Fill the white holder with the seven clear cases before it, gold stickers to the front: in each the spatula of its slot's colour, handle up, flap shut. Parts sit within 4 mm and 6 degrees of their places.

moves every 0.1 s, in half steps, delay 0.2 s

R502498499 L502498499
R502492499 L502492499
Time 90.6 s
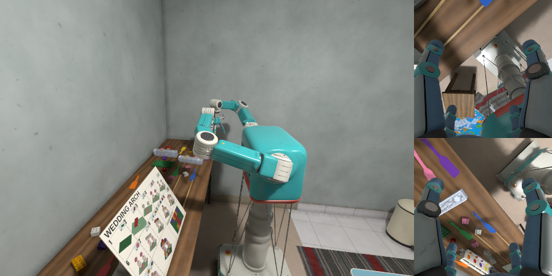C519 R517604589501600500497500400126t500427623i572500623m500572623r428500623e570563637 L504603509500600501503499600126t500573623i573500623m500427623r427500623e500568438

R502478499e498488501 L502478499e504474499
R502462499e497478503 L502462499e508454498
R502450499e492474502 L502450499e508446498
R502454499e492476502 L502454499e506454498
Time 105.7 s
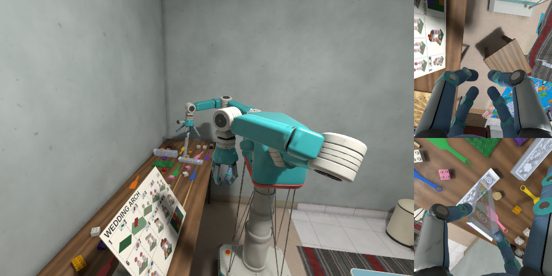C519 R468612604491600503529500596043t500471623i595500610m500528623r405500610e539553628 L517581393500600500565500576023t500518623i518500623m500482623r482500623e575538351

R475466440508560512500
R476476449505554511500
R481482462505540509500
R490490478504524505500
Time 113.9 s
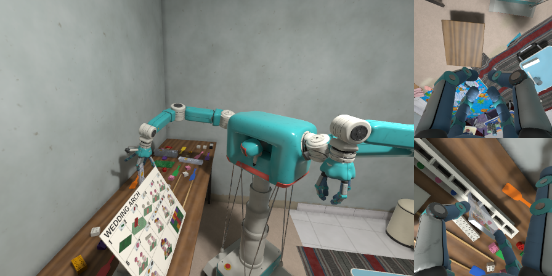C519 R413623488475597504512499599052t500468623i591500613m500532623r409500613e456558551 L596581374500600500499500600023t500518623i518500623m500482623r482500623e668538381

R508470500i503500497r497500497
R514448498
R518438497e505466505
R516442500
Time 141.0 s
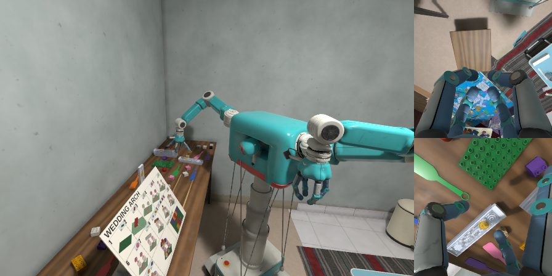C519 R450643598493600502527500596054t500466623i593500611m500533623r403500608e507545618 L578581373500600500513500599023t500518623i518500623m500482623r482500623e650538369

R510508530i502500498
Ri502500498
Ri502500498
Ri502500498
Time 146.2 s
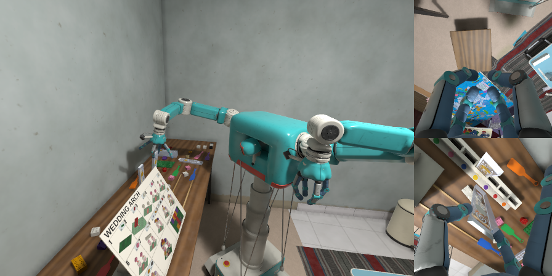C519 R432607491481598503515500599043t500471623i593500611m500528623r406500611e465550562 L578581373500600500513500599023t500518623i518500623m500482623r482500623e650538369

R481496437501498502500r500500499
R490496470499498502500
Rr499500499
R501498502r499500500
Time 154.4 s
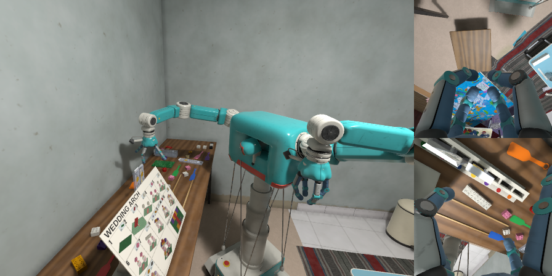C519 R427611496500600508539493592098t500444623i595500610m500555623r407500612e464554552 L578581373500600500513500599023t500518623i518500623m500482623r482500623e650538369

R565552594505536488500t500507500m500489496
R566552596505536488500t500508500m500488493
R566554596503538489500t500508500m500487489
R565554594503538487500t500508498m500488491
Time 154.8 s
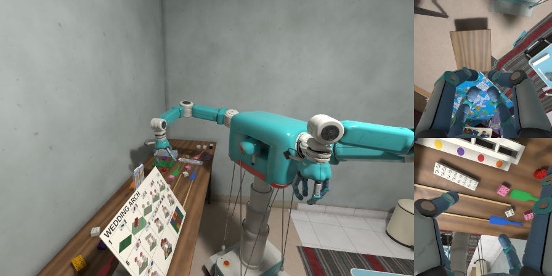C519 R442623517511599510561485578078t500450623i595500610m500542621r407500612e467557574 L578581373500600500513500599023t500518623i518500623m500482623r482500623e650538369

R565554594500538485500t500508495m500489494e542494578
R565554594501538487500t500510492m500489498
R566554592499538488500t500511490m500494499
R566556592498538486500t500511492m500494499
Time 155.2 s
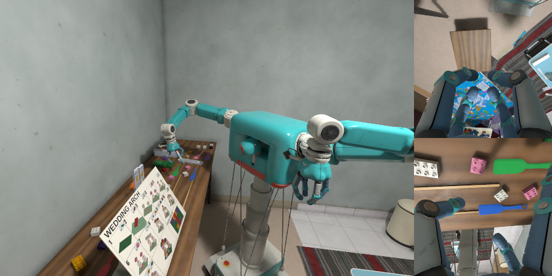C519 R456635538523597506579478557054t500461620i595500610m500528612r407500612e475557592 L578581373500600500513500599023t500518623i518500623m500482623r482500623e650538369

R566556590498538486500t500509496m500495500
R563552586499538488500t500507498
R550540569499530490500t500505499m500497500
R536528550500520494500t500505500
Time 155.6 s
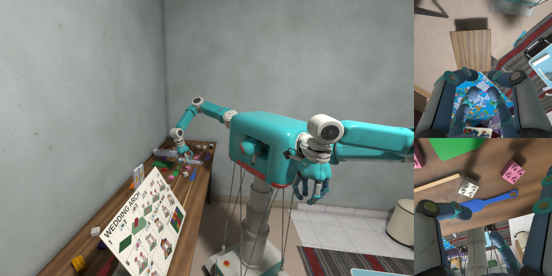C519 R471648557533594497590470532034t500473612i595500610m500521611r407500612e487555607 L578581373500600500513500599023t500518623i518500623m500482623r482500623e650538369

R518514526499510496500t500502500
Rt500504498i500500499m500495497r497500498
R500498500500500500500t500503500i501500499m500499500r497500497
Rt500502499m500496498
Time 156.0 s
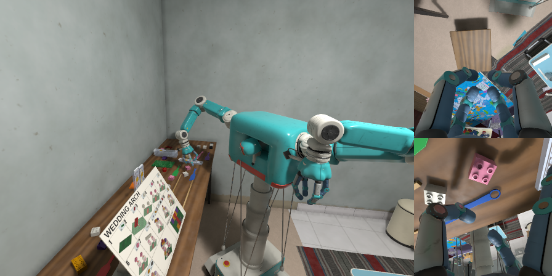C519 R478653566536593492592466520027t500478611i595500610m500519611r407500611e493554612 L578581373500600500513500599023t500518623i518500623m500482623r482500623e650538369

Rt500505498i499500500m500492496r501500500
Rt500501500i503500498m500499500r499500499
Rt500501501i503500497m500504502
Rt500499502i505500495m500506503
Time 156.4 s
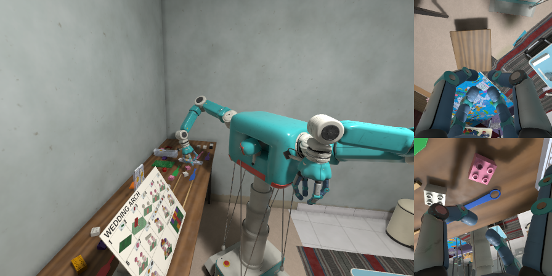C519 R478653566536593492592466520017t500482609i593500612m500513608r406500610e493554612 L578581373500600500513500599023t500518623i518500623m500482623r482500623e650538369

R498498501i503500497r499500499
Ri502500498
hold
Ri502500498
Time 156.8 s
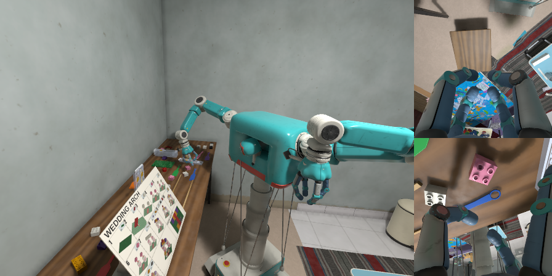C519 R478653566536593492592466520022t500482611i593500612m500518611r404500609e492554612 L578581373500600500513500599023t500518623i518500623m500482623r482500623e650538369

Ri502500498
Ri502500498
Ri504500496
Rt500502500m500499500
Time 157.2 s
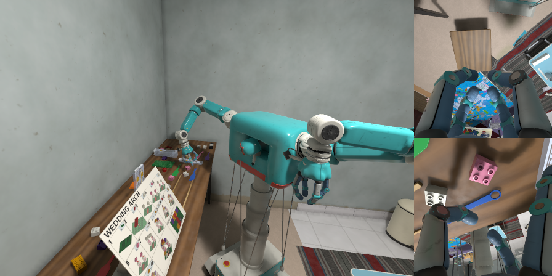C519 R478653566536593492592466520023t500482611i592500612m500518611r404500608e492554612 L578581373500600500513500599023t500518623i518500623m500482623r482500623e650538369

R506510500504510505500t500502499m500498499r500500501
R514526498508522512500t500501500m500499500
R522542498512534520500t500502499m500497499
R529556498513542524500t500500501m500500501
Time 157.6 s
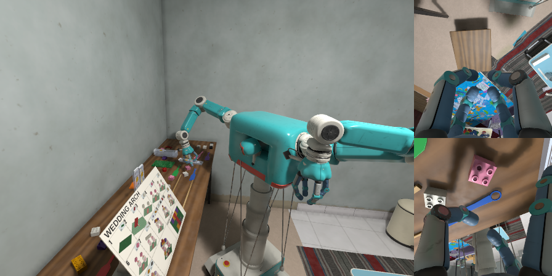C519 R478655566533594492594468515020t500483611i592500612m500517611r404500608e493554612 L578581373500600500513500599023t500518623i518500623m500482623r482500623e650538369

R528556496509534518500t500501499m500498499
R524548496505520509500t500500501m500500501
R516536498
R508524500501502502500m500501501
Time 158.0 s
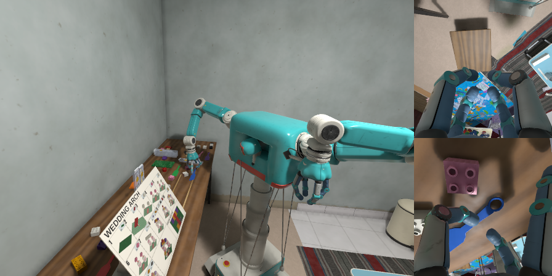C519 R484667565518598493598481489018t500484611i592500612m500516610r404500609e492557612 L578581373500600500513500599023t500518623i518500623m500482623r482500623e650538369

R504510501
hold
R502502501t500498502
hold
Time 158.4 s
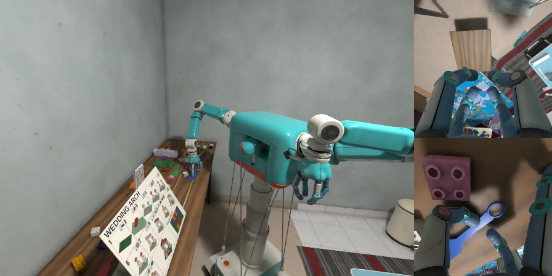C519 R485671565517598494598483487018t500485610i592500612m500516611r404500609e491561611 L578581373500600500513500599023t500518623i518500623m500482623r482500623e650538369

Rt500497502i504500496
Rt500497503r500500499
Rt500496503i505500495
Rr499500499
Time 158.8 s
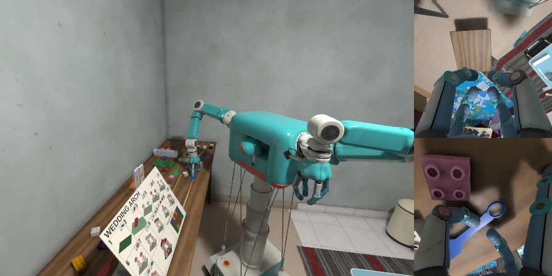C519 R485671565516598493598483487018t500485609i592500612m500516611r404500609e491561611 L578581373500600500513500599023t500518623i518500623m500482623r482500623e650538369

Rt500496504i503500497r499500500
Rt500496504r500500501
Rt500495504i502500498r501500501
Ri502500498
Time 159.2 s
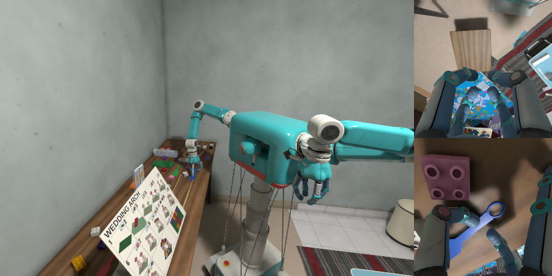C519 R485671565516598493598483487018t500485610i593500612m500516611r403500608e491561611 L578581373500600500513500599023t500518623i518500623m500482623r482500623e650538369

R501494502t500495505i502500498
R499488502t500495505r497500497
R492488502i502500498r497500497
R490490501t500501500r497500497
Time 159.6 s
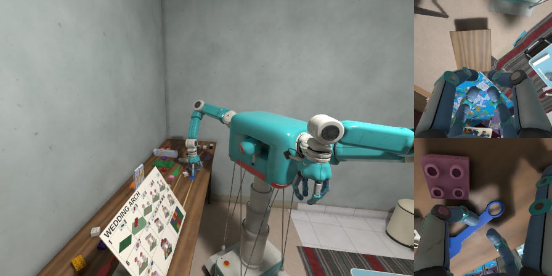C519 R485670565517598494598483487021t500482612i591500613m500516611r406500610e491561611 L578581373500600500513500599023t500518623i518500623m500482623r482500623e650538369

Rt500503498
Rt500503497
hold
hold
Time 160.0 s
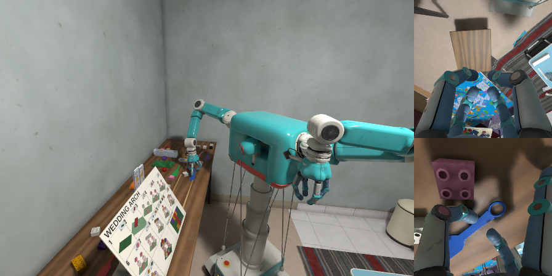C519 R484669565517598494598482487021t500482613i590500614m500516611r405500610e491560612 L578581373500600500513500599023t500518623i518500623m500482623r482500623e650538369

R501504502
R502510499
hold
R502500499
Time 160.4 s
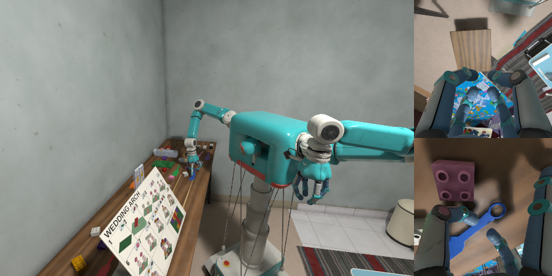C519 R484670565517598494598482487020t500483611i590500614m500516611r405500610e491560611 L578581373500600500513500599023t500518623i518500623m500482623r482500623e650538369

Ri504500496
Ri504500497
Rt500504500i506500495m500496500r498500498
Rt500505500m500495500
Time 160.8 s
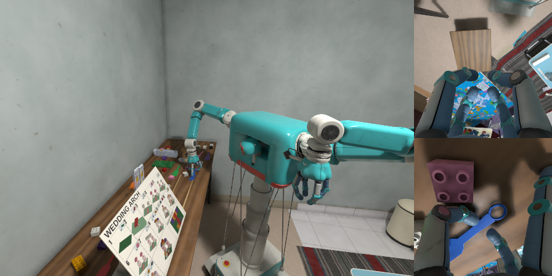C519 R484671565517598494598482487020t500483611i590500614m500516611r405500610e491561611 L578581373500600500513500599023t500518623i518500623m500482623r482500623e650538369

R500500500t500505500m500495500
Rt500505500i502500498m500495500r498500498
Rt500505500m500495500
Rt500502498m500497498
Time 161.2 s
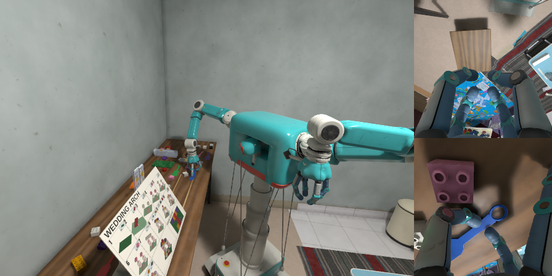C519 R484671565517598494598482487011t500488611i595500609m500512612r406500610e490561611 L578581373500600500513500599023t500518623i518500623m500482623r482500623e650538369

Rt500504495i499500501m500492493r500500499
Rt500507493i497500503m500487489r503500502
Rt500508493i495500504r505500504
Rt500509493i494500505m500487491r506500504
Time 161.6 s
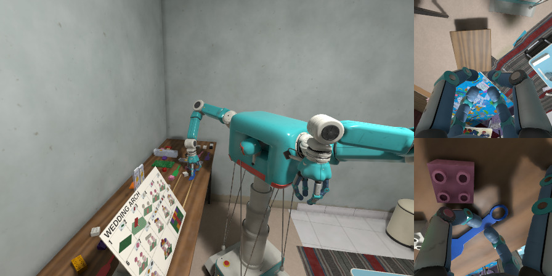C519 R484671565517598494598482487009t500488612i594500611m500511611r407500611e490561611 L578581373500600500513500599023t500518623i518500623m500482623r482500623e650538369

Rt500509494i494500504r505500504
Ri495500504r505500504
hold
Ri494500504
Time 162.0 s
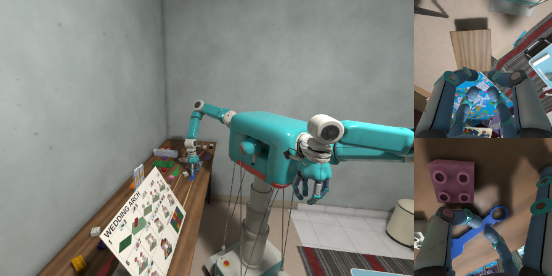C519 R484671565517598493598483487009t500489611i589500614m500511611r410500614e491561611 L578581373500600500513500599023t500518623i518500623m500482623r482500623e650538369

Ri495500503r505500504
hold
Ri495500503
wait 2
R502500501499500490500i494500504
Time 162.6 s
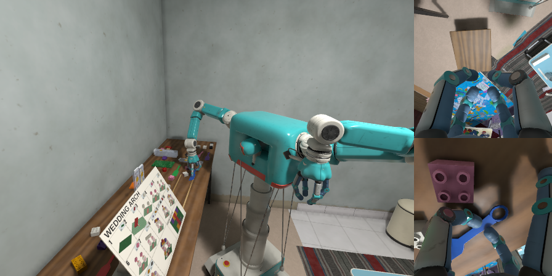C519 R484671565517598494598483487009t500489612i588500615m500511611r410500614e491561611 L578581373500600500513500599023t500518623i518500623m500482623r482500623e650538369

R502498499497500482500
hold
R500500500
R500500500499500498500i494500503
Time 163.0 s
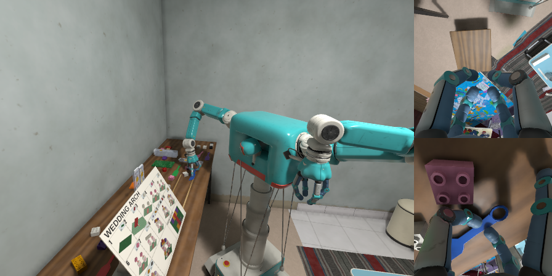C519 R484670565524597492596475487009t500489612i586500616m500511611r410500614e490561611 L578581373500600500513500599023t500518623i518500623m500482623r482500623e650538369

hold
hold
R501482498
R501464496501498502500
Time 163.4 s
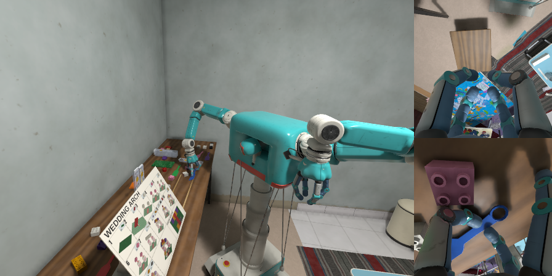C519 R484670565525597492596474487009t500489612i585500617m500511611r410500614e490561611 L578581373500600500513500599023t500518623i518500623m500482623r482500623e650538369

R500456494503498503500t500509492i494500503
R500452492506500507500t500510491i495500503m500492496
R499438482512500513500i495500503m500494497
R498424471516498522500
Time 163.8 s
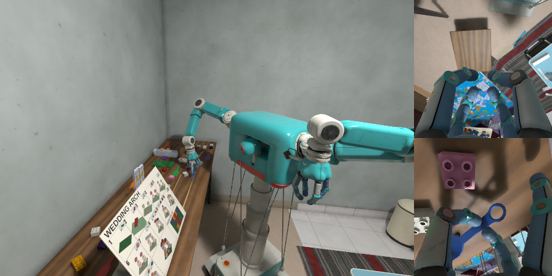C519 R484663564523597494596476487006t500488613i580500620m500507608r414500617e492558612 L578581373500600500513500599023t500518623i518500623m500482623r482500623e650538369

R499412467518498526500t500511490m500494498
R498404463515498523500
R490400455512490515500
R480400443513478509500t500511489m500495498e469488469
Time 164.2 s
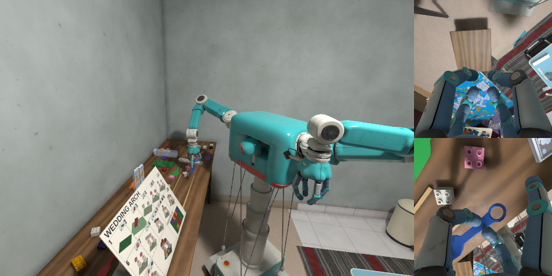C519 R483646558507600506599494487006t500488613i576500622m500508608r414500617e494552612 L578581373500600500513500599023t500518623i518500623m500482623r482500623e650538369

R466406428516464506500
R455414419519454503500
R452420414519450503500
R451422412518448504500
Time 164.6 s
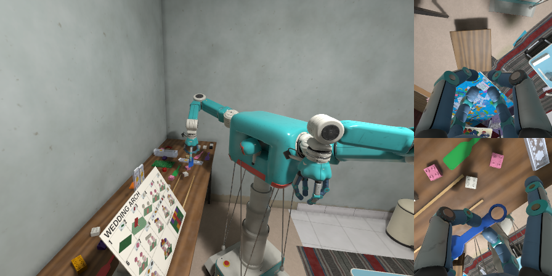C519 R477625545497599517600502507007t500488613i576500622m500509609r415500617e488549606 L578581373500600500513500599023t500518623i518500623m500482623r482500623e650538369

R451422412518450505500
R451424412517452508500t500511489m500494499
R449424412515452508500e468476405
R447426413513452509500e483454409
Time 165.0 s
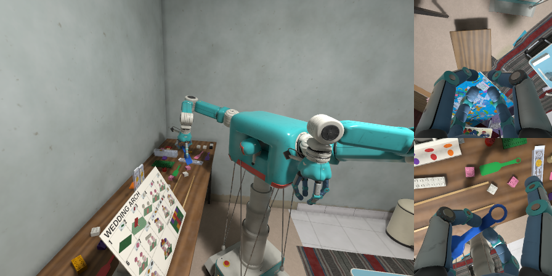C519 R465609526486595527590501544007t500488612i576500622m500509609r415500617e473549586 L578581373500600500513500599023t500518623i518500623m500482623r482500623e650538369

R449428412511454511500e495442414
R449426412510454514500t500511489m500492496e503446418
R451428410510454514500t500510490m500490494e509446421
R451430410510456514500e512454424
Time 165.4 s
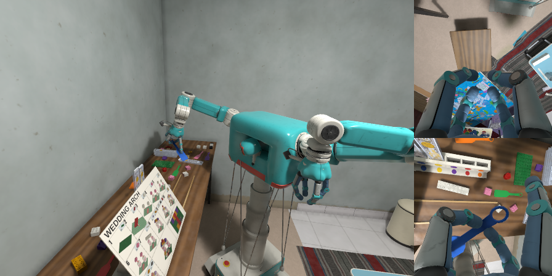C519 R453593506469591529569501572009t500489611i576500622m500511612r415500618e468541566 L578581373500600500513500599023t500518623i518500623m500482623r482500623e650538369

R452428407508458514500e512468430
R454430407504458515500e513478434
R454432409504458515500
R456434415506460513500
